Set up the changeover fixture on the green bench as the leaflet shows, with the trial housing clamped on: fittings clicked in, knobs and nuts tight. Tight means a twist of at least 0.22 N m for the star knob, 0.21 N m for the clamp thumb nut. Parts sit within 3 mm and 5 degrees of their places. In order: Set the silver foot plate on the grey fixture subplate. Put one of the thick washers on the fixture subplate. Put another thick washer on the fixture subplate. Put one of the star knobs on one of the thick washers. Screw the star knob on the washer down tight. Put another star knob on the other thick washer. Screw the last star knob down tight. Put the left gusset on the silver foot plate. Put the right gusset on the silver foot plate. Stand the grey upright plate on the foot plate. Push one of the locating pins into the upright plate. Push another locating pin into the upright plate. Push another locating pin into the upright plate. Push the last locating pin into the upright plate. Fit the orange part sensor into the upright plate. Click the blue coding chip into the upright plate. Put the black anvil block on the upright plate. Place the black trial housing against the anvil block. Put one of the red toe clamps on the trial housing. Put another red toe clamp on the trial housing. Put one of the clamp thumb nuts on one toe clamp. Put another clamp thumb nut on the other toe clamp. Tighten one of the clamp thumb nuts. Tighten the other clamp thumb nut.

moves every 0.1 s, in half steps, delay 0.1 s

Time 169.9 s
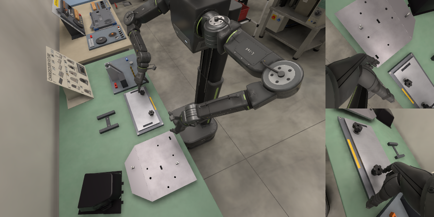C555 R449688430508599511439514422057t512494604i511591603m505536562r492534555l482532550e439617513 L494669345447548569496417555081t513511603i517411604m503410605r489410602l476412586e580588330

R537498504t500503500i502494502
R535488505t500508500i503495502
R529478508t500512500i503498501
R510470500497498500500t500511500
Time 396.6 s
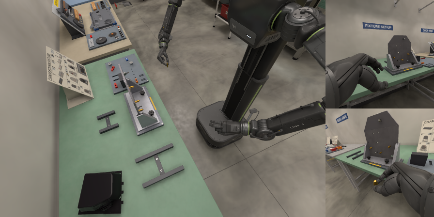C555 R486673465544566440420498439001t513529604i514548605m506538553r491536547l482535543e520592543 L544666340445562556583546532030t512482604i520439606m505439606r492466555l482467550e635596324

B557472501
B554473501
B551475501
B548477501
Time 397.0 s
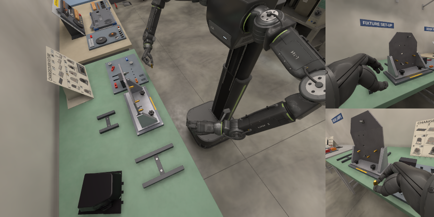C555 R458673466544566440421498439001t513529604i514548605m506538553r491536547l482535543e492592545 L517666342445562556583546532030t512482604i520439606m505439606r492466555l482467550e609596326

B544479501
B539481501
B534483501
B529486500
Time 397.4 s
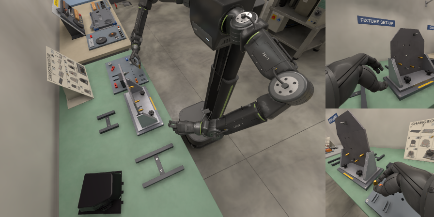C555 R437673467545566440421498439001t513529604i514548605m506538553r491536547l482535543e471592546 L496666343444562556583546532030t512482604i520439606m505439606r492466556l482467550e588596328

B523489500
B518491500
B512494501
B506497501
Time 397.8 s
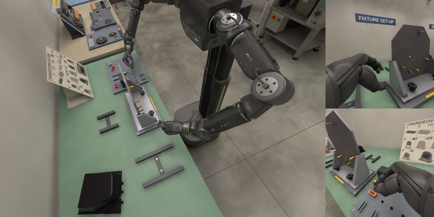C555 R425673468545566440421498439001t513529604i514548605m506538553r491536547l482535543e459592547 L484666344444562556583546532030t512482604i520439606m505439606r492466556l482467550e577596328

hold
hold
hold
hold
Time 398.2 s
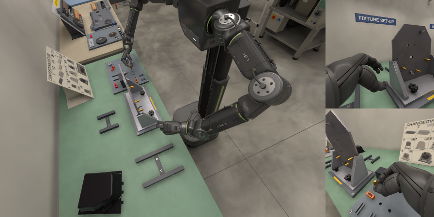C555 R424672468545566440421498439001t513529604i514548605m506538553r491536547l482535543e457592546 L483666344444562555583546532030t512482604i520439606m505439606r492466556l482467550e575596328

hold
hold
hold
hold
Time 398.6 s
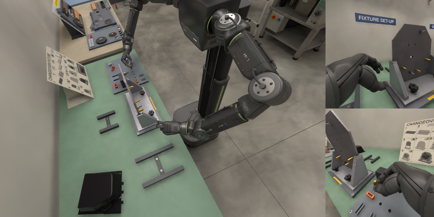C555 R424673467545566440421498439001t513529604i514548605m506538553r491536547l482535543e457592546 L483666343444562556583546532030t512482604i520439606m505439606r492466556l482467550e575596328

hold
hold
R503516502497500500500
R503538502493500503500e506542499
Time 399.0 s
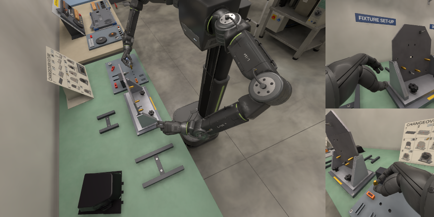C555 R424673468545566440421498439001t513529604i514548605m506538553r491536547l482535543e457592546 L483666343444562555583546532030t512482604i520439606m505439606r492466556l482467550e575596328

R505562503492502504500
R507576505489502505500
R507572505
R505562503493502503500
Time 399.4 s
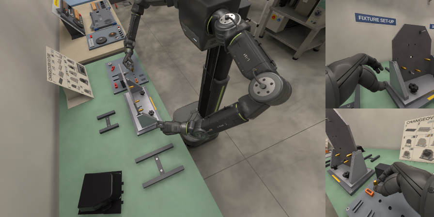C555 R424681468544565437421494439001t513529604i514548605m506538553r491536547l482535543e458601545 L483666343444562555583546532030t512482604i520439606m505439606r492466556l482467550e575596328

R503550502
R503540502
R503526502
hold
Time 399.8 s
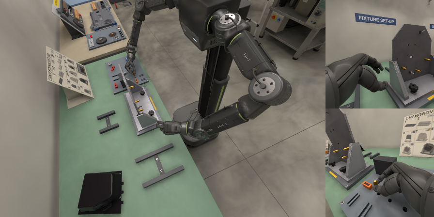C555 R425690468543563435421492439001t513529604i514548605m506538553r491536547l482535543e457609542 L483666343444562555583546532030t512482604i520439606m505439606r492466555l482467550e575596328

hold
R502500501
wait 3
R502502501504500501500
R502504501510500500500
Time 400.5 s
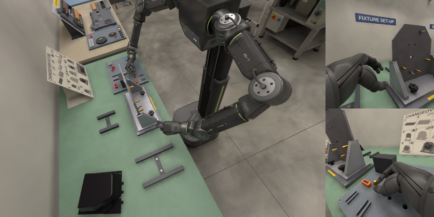C555 R425692468542563435421492440001t513529604i514548605m506538553r491536547l482535543e458610541 L483666343444562555583546532030t512482604i520439606m505439606r492466555l482467550e575596328

R501506498511500498500
R501504498511500498500
R501506498
R502506501
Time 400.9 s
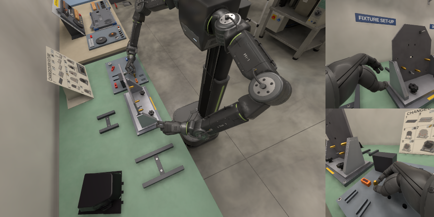C555 R425693468543566439421495439001t513529604i514548605m506538553r491536547l482535543e457609540 L483666343444562555583546532030t512482604i520439606m505439606r492466556l482467550e575596328

R502506501
R502506501
R502504501
hold
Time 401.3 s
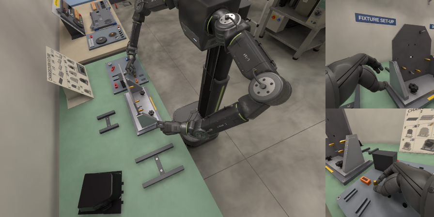C555 R425694468543567440421497439001t513529604i514548605m506538553r491536547l482535543e456609540 L483666343444562555583546532030t512482604i520439606m505439606r492466555l482467550e575596328

hold
hold
hold
hold
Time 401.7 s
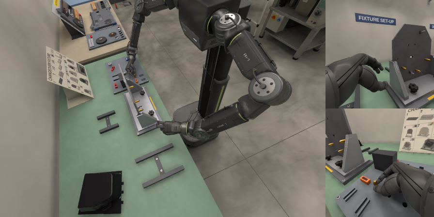C555 R425695468543567440421497439001t513529604i514548605m506538553r491536547l482535543e456609540 L483666343444562555583546532030t512482604i520439606m505439606r492466556l482467550e575596328

hold
R502500501497500500500
R502502501494500501500t501508498i501492497
R502504504493500500500t500503499i500497499
R503504502493500500500t500499500i500501500
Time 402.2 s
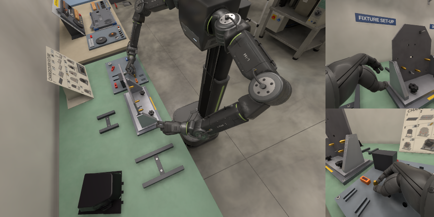C555 R425695468543567439421496439001t513529604i514548605m506538553r491536547l482535543e457610540 L483666343444562555583546532030t512482604i520439606m505439606r492466556l482467550e575596328

Rt500499500i500501500
R502498501t500498500i500502500
R499484504t500498500i500502500
R497468508t501495500i500506500m500500501r500499501l500499501
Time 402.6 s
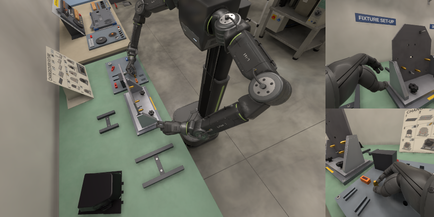C555 R425696468543565437421494439004t512527605i513550606m506538553r491536547l482535543e457611539 L483666343444562555583546532030t512482604i520439606m505439606r492466556l482467550e575596328

R496454509t500494500i499508500m500500503l500500502
R495446511m500499503r500500504l500499503
R496448512t500497500m500499506r500499503l501498505
R496452512m500500504r500499506
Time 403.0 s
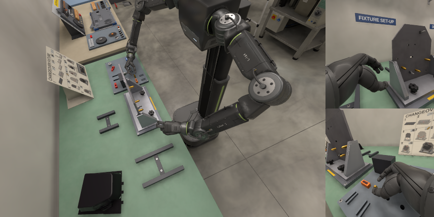C555 R424689469543565437420494440013t513522605i513558606m506537555r491535548l481535544e457607542 L483666343444562556583546532030t512482604i520439606m505439606r492466556l482467550e575596328

R498468506m500500504l500500502
R499482504r500500504l500500501
Rm500500502l500500501
Rm500500502r500500501
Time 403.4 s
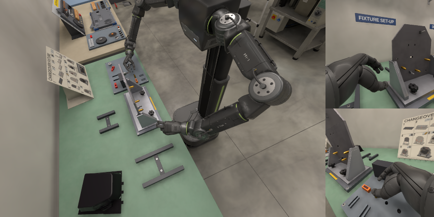C555 R423683470543565437420494440015t513521605i512559606m506537560r491534554l482534548e458602545 L483666343444562556583546532030t512482604i520439606m505439606r492466556l482467550e575596328

hold
Rl501500501
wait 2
R503498500505500503500
R504494498511500508500
R505490496521498515500
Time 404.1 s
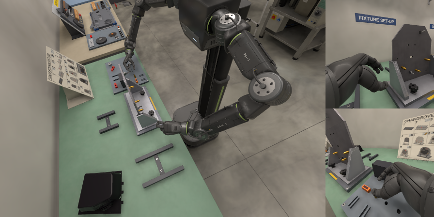C555 R423683470543566438421494440015t513520605i512559606m506537562r491534555l482533550e458602545 L483666343444562555583546532030t512482604i520439606m505439606r492466556l482467550e575596328

R507486493528498520500
R509486491533496523500
R509484491533496526500
R509484491535496527500
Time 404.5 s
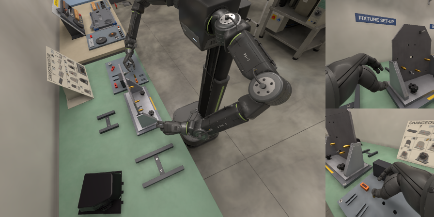C555 R424682469535579450422495438015t513520605i512559606m506537562r491534555l482533550e458597547 L483666343444562555583546532030t512482604i520439606m505439606r492466555l482467550e575596328

R509484491535498527500
R510486490536498525500
R510486490536498525500
R510486490538496527500e479460471
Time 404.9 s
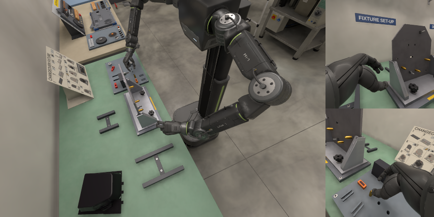C555 R425680468523592467423496436015t513520605i512559606m506537562r491534555l482533550e457591546 L483666343444562555583546532030t512482604i520439606m505439606r492466556l482467550e575596328

R509486491538496527500e483472476
R510486493536496525500
R510488493534498524500
R509490494528498520500e486492478
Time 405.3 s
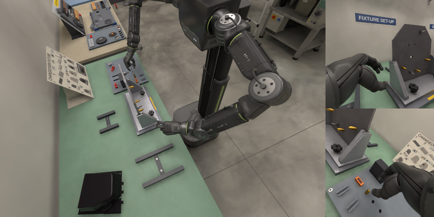C555 R426678467508599488425498434015t513520605i512559606m506537562r491534555l482533550e454585543 L483666343444562556583546532030t512482604i520439606m505439606r492466555l482467550e575596328

R508492496521498515500e490500483
R507494497513498509500e496504495
hold
hold
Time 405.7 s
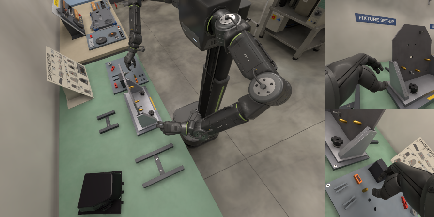C555 R426677467500600500426500433015t513520605i512559606m506537562r491534555l482533550e453585540 L483666343444562556583546532030t512482604i520439606m505439606r492466556l482467550e575596328

R502500501
hold
hold
hold
hold
R503500502
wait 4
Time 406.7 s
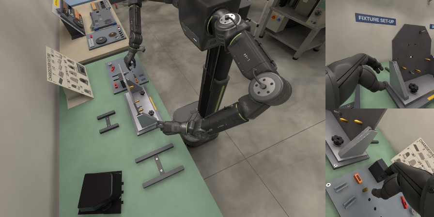C555 R426677467500600500426500433015t513520605i512559606m506537562r491534555l482533550e453585540 L483666343444562555583546532030t512482604i520439606m505439606r492466555l482467550e575596328

Rt500496501i501504501m499500504
Rt500487502i502514502m499504520
Rt500477500i504522500m498523536
Rt500474498i505524498m499543538
Rt500481497i506517497m500544523
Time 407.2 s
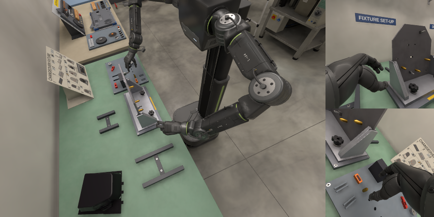C555 R426677467500600500426500433045t513504606i515576607m503547591r491534555l482533550e453585540 L483666343444562556583546532030t512482604i520439606m505439606r492466555l482467550e575596328

Ri504509498m502533507
hold
Rm501507499
R502500501t500502501i500497501m501498500
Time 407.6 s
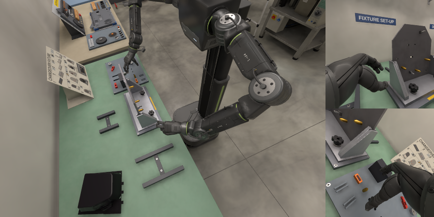C555 R426677467500600500426500433081t513490603i520589604m505588606r491534555l482533550e453585540 L483666343444562556583546532030t512482604i520439606m505439606r492466556l482467550e575596328

R500510503t500508501i500492501m501491500
R500522503t500511501i500489501m500489500
R500540503500500497500t500511501i500488500m500489500e500538497
R502550501i500489500m500489500e501550498
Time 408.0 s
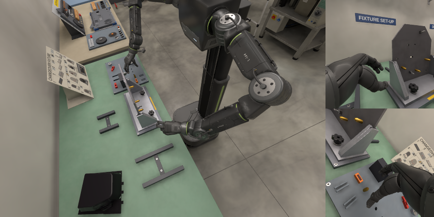C555 R426679467500600500426500433069t513497604i520579606m505579606r491534555l482533550e453586540 L483666343444562555583546532030t512482604i520439606m505439606r492466555l482467550e575596328

R502550501t500504499i500489500m500488500e503552500
R500540503t500503498i500489500m500488500
R502524504t500507499i500489500m500488500
Rt500510500i500489500m500494500
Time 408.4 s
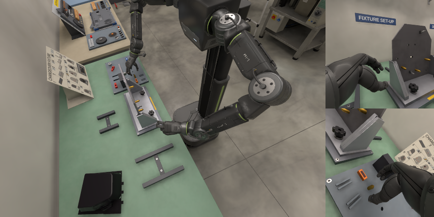C555 R426687467501600500426501433048t513505605i520565606m505565606r491534555l482533550e453594540 L483666343444562555583546532030t512482604i520439606m505439606r492466556l482467550e575596328

Rt500512500i500494500m500494500
Rt500511500i500496500
Rt500501499i500498499m500497499
Rt500504499i500496499m500495498r500500499l500500499
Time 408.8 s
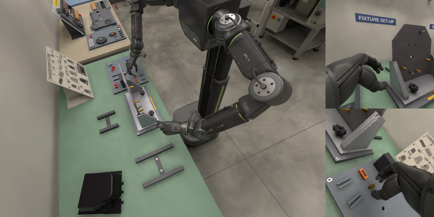C555 R426688467501600500426501433027t513518605i520557606m505558606r491534555l482533550e453595540 L483666343444562555583546532030t512482604i520439606m505439606r492466555l482467550e575596328

Rt500503500i500500499m500499500r501500500l500499500
Rt500503500i500499500m500499500r501500500
R502500501t500506499i500498500m500498500r500500499l500500499
Rt500499500i500502501m500501500r499500500l500500501
Rt500504500i499500500m500499500l500501500
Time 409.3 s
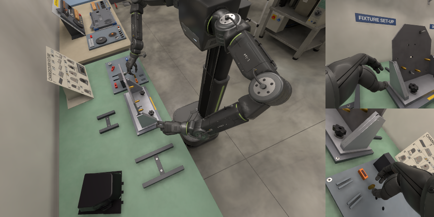C555 R426688467501600500426501433020t513522604i520554605m505554605r492534555l482533549e453595540 L483666343444562556583546532030t512482604i520439606m505439606r492466556l482467550e575596328

Rt500500501i500502501m500502501r500500501l500500501
R499506502500500503500i500501500
R499520502m500502500e504526501
R499530502t500505500i500494500m500494500e506536499
R500536503i500495500m500494500e505536496
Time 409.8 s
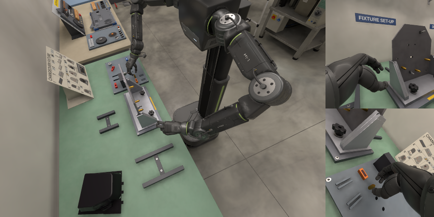C555 R426689467500600500426500433021t513522605i520556605m505556606r492534555l482533550e453597539 L483666343444562555583546532030t512482604i520439606m505439606r492466555l482467550e575596328

R500528503t500505500i500495500e502526494
R500518503t500505500i500494500m500494500e499512494
Rm500494500
Rt500505500i500494500m500494500
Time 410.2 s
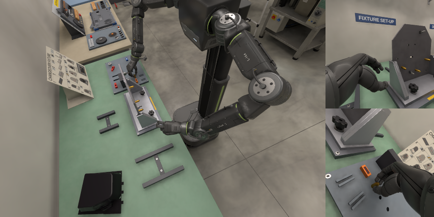C555 R426694467500600500426500433009t513528605i520550606m505550606r492534556l482533550e454601539 L483666343444562555583546532030t512482604i520439606m505439606r492466556l482467550e575596328

Rt500502499i500497499m500499499
Rt500507498i499496498m500497498r500500499l500500499
R502500501t501512495i498494497m499495496r500500497l501500498
Rt502515495i498493497m499494497
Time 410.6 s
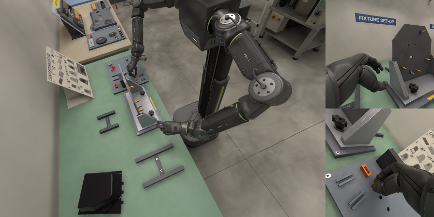C555 R426694467500600500426500433006t513529605i520548606m505547606r492534555l482533550e454601539 L483666343444562556583546532030t512482604i520439606m505439606r492466556l482467550e575596328

Rl501501498
Ri498491497r500500498l501500498
Rt501512496r500500498
Rr500500498l500500498
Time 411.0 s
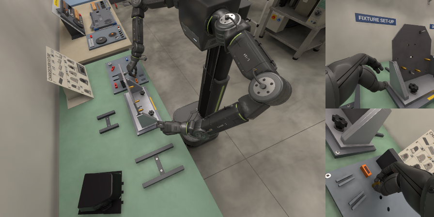C555 R426694467500600500426500433003t513531604i520548606m505545605r492534552l483533547e454601539 L483666343444562556583546532030t512482604i520439606m505439606r492466556l482467550e575596328

R500498503
Rr500500498l500500498
hold
R502498501
Rr500501498l500501499
Rt501509497i499493498m500497499
Rt500503499i500498499m500499499r499500500l501500500
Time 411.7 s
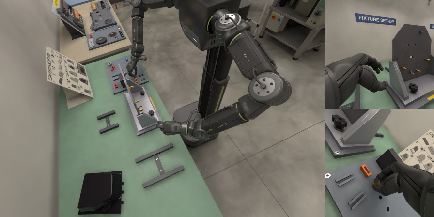C555 R426694467500600500426500433003t513531604i520548606m505545605r492534549l482533544e454601539 L483666343444562555583546532030t512482604i520439606m505439606r492466555l482467550e575596328

Rt500499500i500501500m500501500r500499501l500499501
Rt500499500m500501500
Rt500498500i499502500m500502500
Rt500498500i499502500m500503500
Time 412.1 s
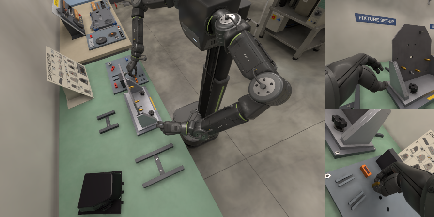C555 R426694467500600500426500433006t513529604i520550606m505546605r492533549l482533545e454601539 L483666343444562556583546532030t512482604i520439606m505439606r492466556l482467550e575596328

Rt500495500i500506500m500507500r500500501l500500501
Ri500505499r500500502l500500502
Rt500497500i500503499r500501504l500500503
Rm501502500l501499502
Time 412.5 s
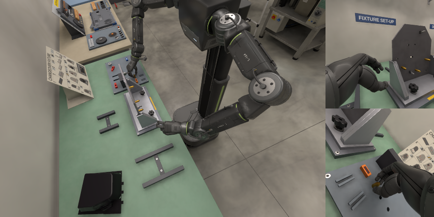C555 R426694467500600500426500433016t513525604i520555606m505552605r492533550l482533546e454601539 L483666343444562556583546532030t512482604i520439606m505439606r492466555l482467550e575596328

Rt500504500i500497500m501498500r500500504l500500504
Rt500505500i500496500m501496500
R503500500t500505500i500496500m500495500l500501502
Rt500504500i500495500m500495500
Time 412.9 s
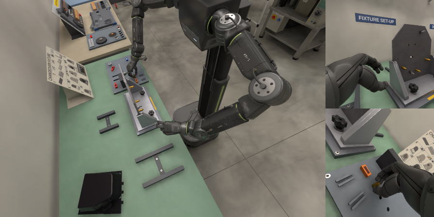C555 R426694467500600500426500433013t513527604i520553605m506552605r492534555l482532550e454601539 L483666343444562556583546532030t512482604i520439606m505439606r492466556l482467550e575596328

Rt500504500i500495500m500495500
R502498501t500499500i500495500m499500500
Rt500501500i500498500m500499500
Rt501507498i500498499m500497499l500500499
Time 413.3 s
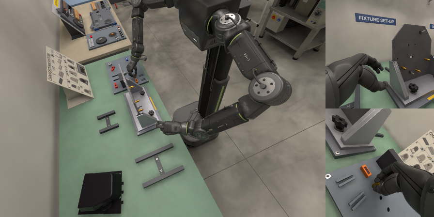C555 R426694467500600500426500433007t513529605i520548606m505548606r492533555l482533550e453601539 L483666343444562556583546532030t512482604i520439606m505439606r492466555l482467550e575596328

Rt501513496i499497498m500494498r500500498l500500498
Rt501510497m500496498
Rt501510497m499495498r500500497l501500498
R502492501i499496499l501500498 L496494499498502499500
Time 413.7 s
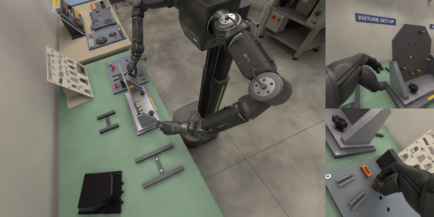C555 R426694467500600500426500433005t513531604i520548605m505548606r492533554l482533549e454601539 L483666343444562556583546532030t512482604i520439606m505439606r492466556l482467550e575596328

R502478501r500500498 L482484494498504496500
R502460501r499500498l500500498 L465474490497506493500
R502444501e509478521 L449462486497508490500
R507432493498500506500t500508497i499495498m500495497r500500498l500500498 L441456483496510488500
